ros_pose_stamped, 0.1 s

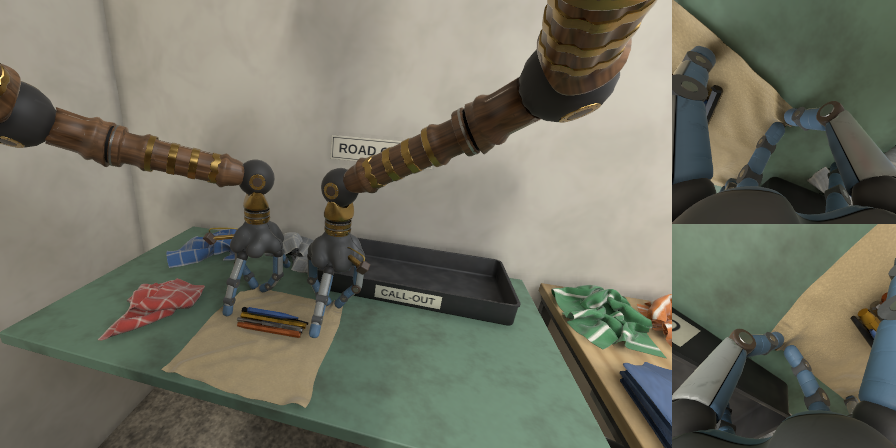R 628 -35 18, 0 0 -100, 0 100 0, 8, tips 0 -14 179, 146 0 158, 0 14 178, -146 0 157. L 628 161 16, 0 0 -100, 17 99 0, 7, tips 0 14 176, 116 0 177, 0 -12 174, -128 0 172. Base. Camera -42 -196 485, 90 22 -36, 26 -96 6
right_pose: {position: {x: 0.6284, y: -0.0355, z: 0.0181}, orientation: {x: 0.002, y: -1.000, z: 0.000, w: 0.000}}
right_gripper: {position: 0.0076}
right_thumb: {thumb_x: 0.0000, thumb_y: -0.0137, thumb_z: 0.1788}
right_index: {index_x: 0.1460, index_y: 0.0000, index_z: 0.1575}
right_middle: {middle_x: 0.0002, middle_y: 0.0135, middle_z: 0.1783}
right_ring: {ring_x: -0.1459, ring_y: 0.0001, ring_z: 0.1574}
left_pose: {position: {x: 0.6283, y: 0.1610, z: 0.0156}, orientation: {x: 0.084, y: 0.996, z: 0.001, w: 0.001}}
left_gripper: {position: 0.0067}
left_thumb: {thumb_x: 0.0000, thumb_y: 0.0144, thumb_z: 0.1756}
left_index: {index_x: 0.1161, index_y: -0.0002, index_z: 0.1771}
left_middle: {middle_x: -0.0002, middle_y: -0.0119, middle_z: 0.1744}
left_ring: {ring_x: -0.1283, ring_y: 0.0001, ring_z: 0.1716}
base: {forward: 0.0000, left: 0.0000, turn_left: 0.000}

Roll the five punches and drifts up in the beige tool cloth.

right_pose: {position: {x: 0.6283, y: -0.0355, z: 0.0155}, orientation: {x: 0.002, y: -1.000, z: -0.001, w: 0.001}}
right_gripper: {position: 0.0000}
right_thumb: {thumb_x: 0.0000, thumb_y: -0.0086, thumb_z: 0.1788}
right_index: {index_x: 0.1455, index_y: 0.0000, index_z: 0.1577}
right_middle: {middle_x: 0.0002, middle_y: 0.0105, middle_z: 0.1792}
right_ring: {ring_x: -0.1464, ring_y: 0.0001, ring_z: 0.1569}
left_pose: {position: {x: 0.6287, y: 0.1611, z: 0.0153}, orientation: {x: 0.084, y: 0.996, z: 0.001, w: 0.001}}
left_thumb: {thumb_x: 0.0000, thumb_y: 0.0150, thumb_z: 0.1762}
left_index: {index_x: 0.1160, index_y: -0.0002, index_z: 0.1773}
left_middle: {middle_x: -0.0002, middle_y: -0.0115, middle_z: 0.1742}
left_ring: {ring_x: -0.1291, ring_y: 0.0001, ring_z: 0.1711}
base: {forward: 0.0000, left: 0.0001, turn_left: 0.001}
